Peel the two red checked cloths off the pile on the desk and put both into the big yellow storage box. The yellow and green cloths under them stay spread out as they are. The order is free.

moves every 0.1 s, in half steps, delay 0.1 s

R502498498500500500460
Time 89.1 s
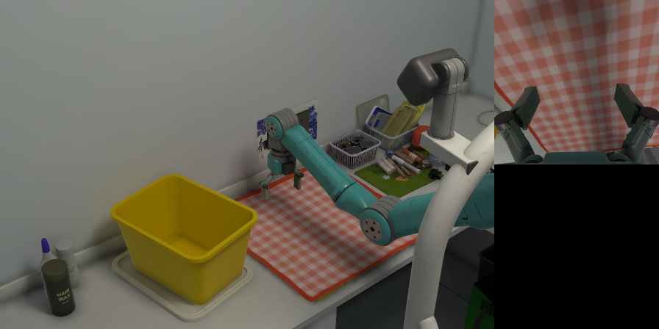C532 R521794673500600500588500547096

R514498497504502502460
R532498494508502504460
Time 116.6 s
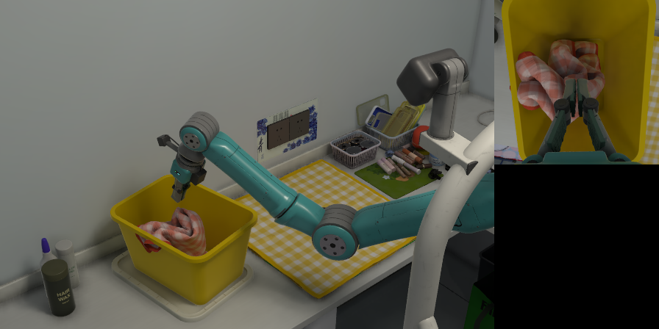C532 R453756614471592524563500578001

R485588515
R485576515
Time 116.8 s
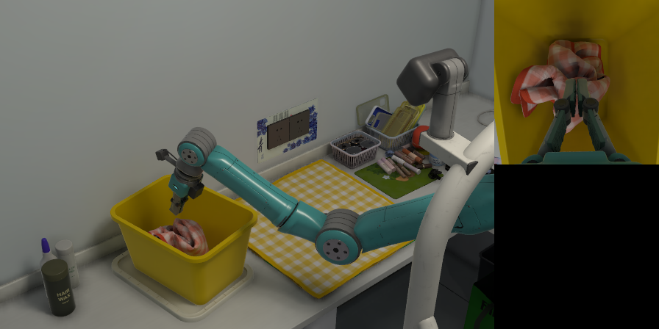C532 R450767616471592524563500578001

R487558513
R490542509500502500500
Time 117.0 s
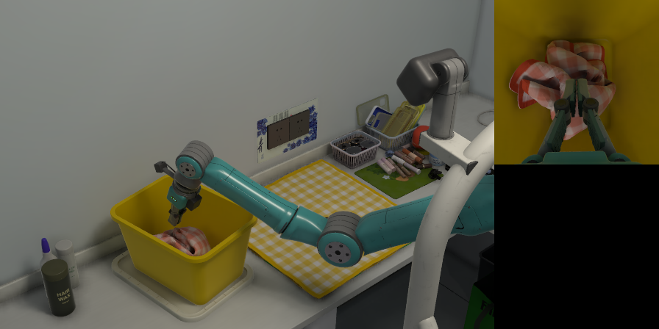C532 R448777617471592524563500578001

R496520504
hold
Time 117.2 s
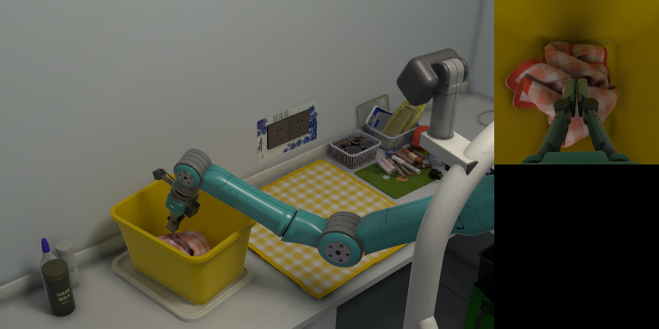C532 R447781618471593524563500578001

hold
hold
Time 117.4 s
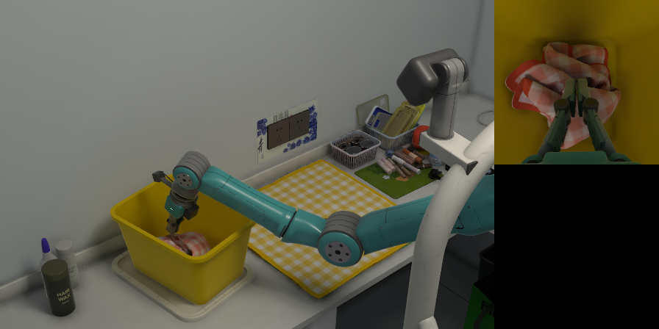C532 R447783619471593524564500577001

hold
hold
hold
R502496500
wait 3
R504496500500500502528
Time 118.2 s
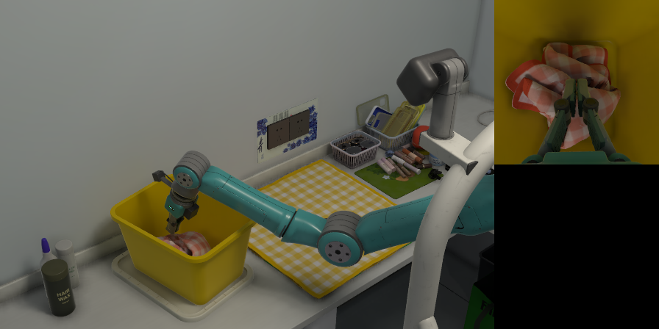C532 R447783619471593524564500577001

hold
hold
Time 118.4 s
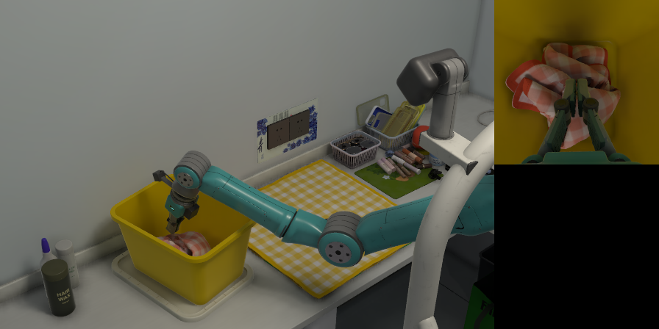C532 R447783619470592524564500577001

hold
R502496498
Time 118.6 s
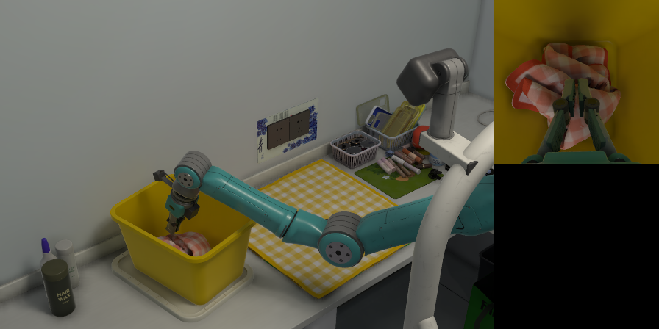C532 R447783619470592524564500577008

hold
hold
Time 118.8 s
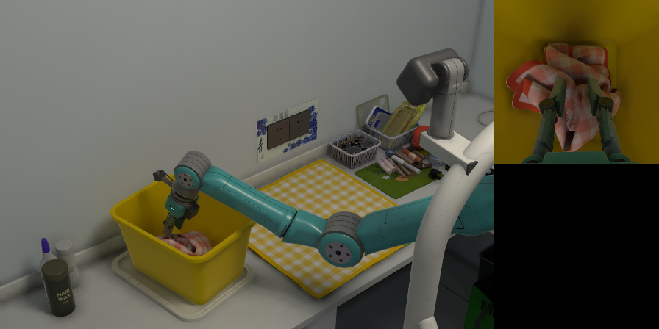C532 R447783619470592524564500577029

hold
R502488500500500500531
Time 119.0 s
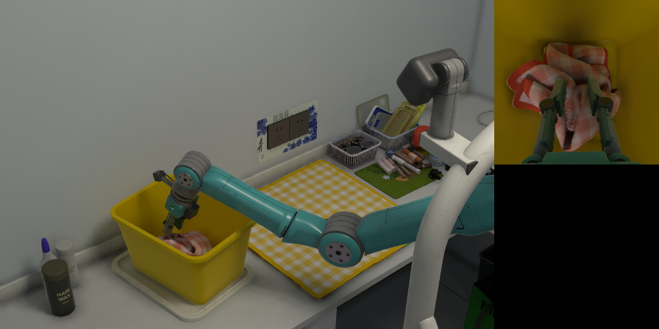C532 R447783619470592524564500577029

R502470500
R502448500
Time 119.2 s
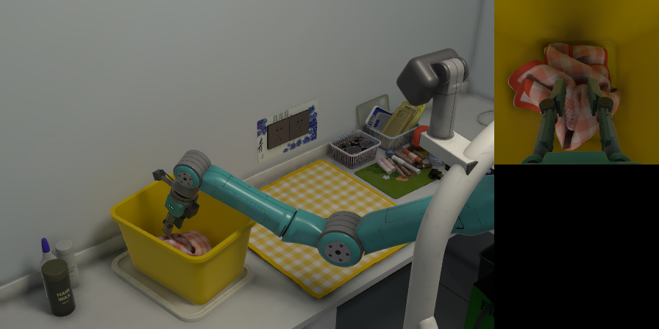C532 R447781619470592524564500577029

R502430500
R502418498
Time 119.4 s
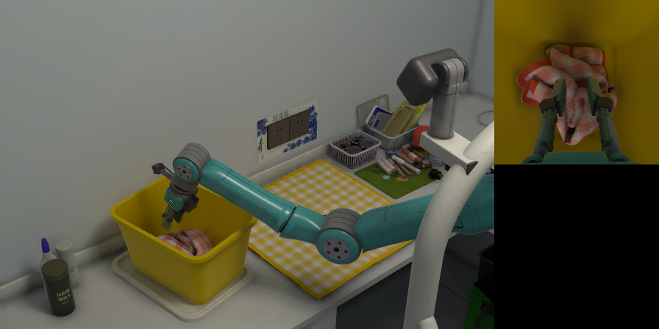C532 R447777619470592524564500577029

R504412498
R504410500
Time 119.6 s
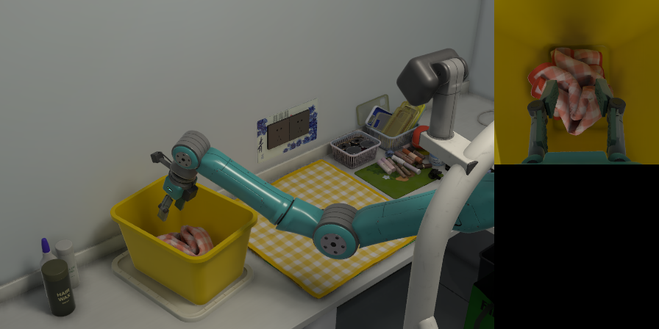C532 R447766619470592524564500577059

R502420500
R502434500
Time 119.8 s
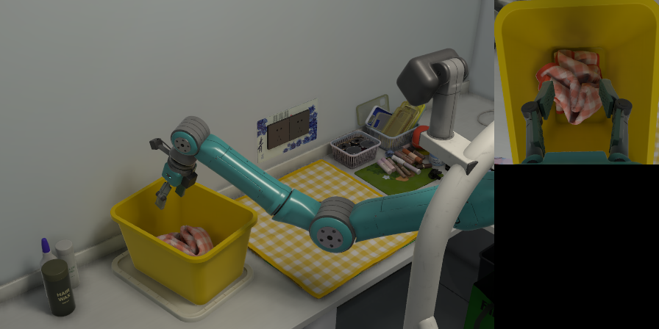C532 R447757619470592524564500577060

R502448498
R504468500
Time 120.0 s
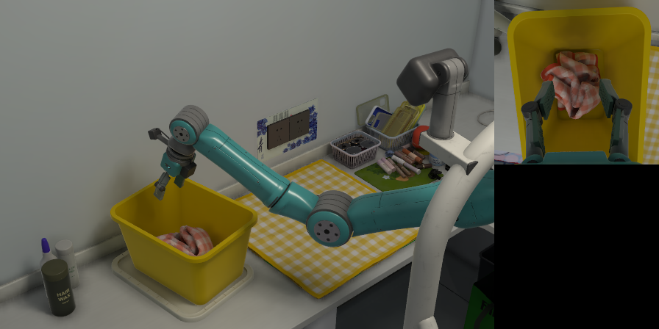C532 R447750619470592524564500577060

R502484500
hold
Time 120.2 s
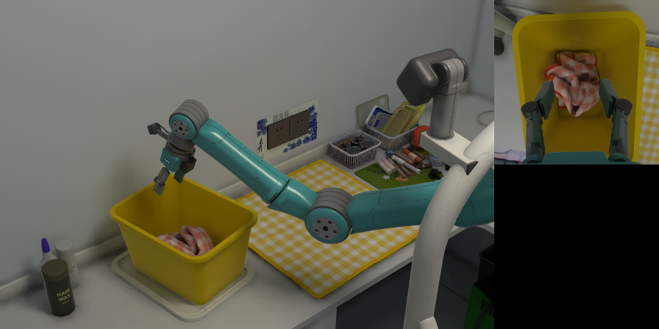C532 R447748619470592524564500577060

hold
hold
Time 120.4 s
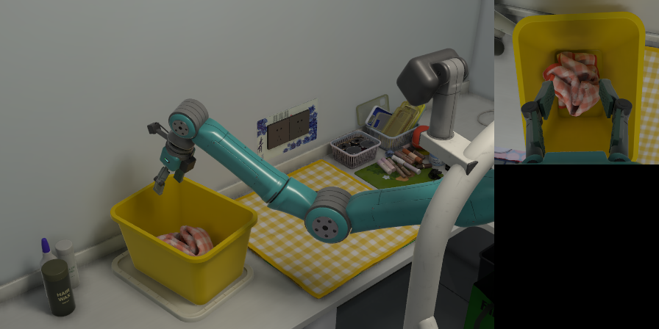C532 R447748619470592524564500577060

hold
hold
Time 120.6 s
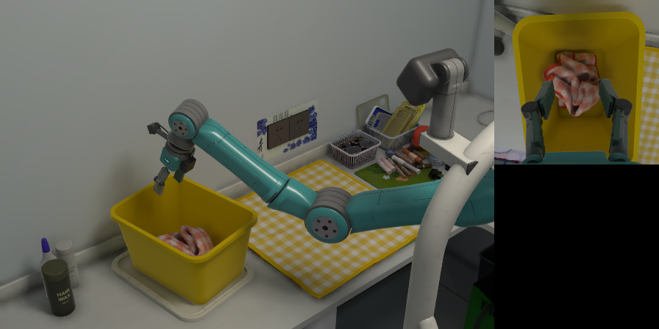C532 R447748619470592524564500577060

hold
hold
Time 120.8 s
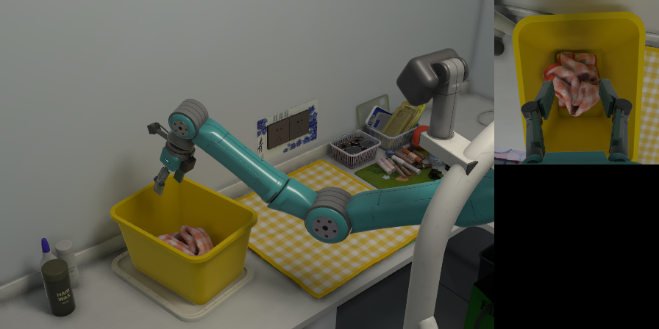C532 R447748619470592524564500577060

hold
hold
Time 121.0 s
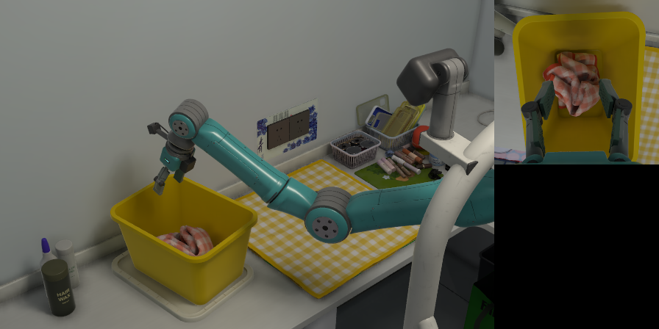C532 R447748619470592524564500577060

done
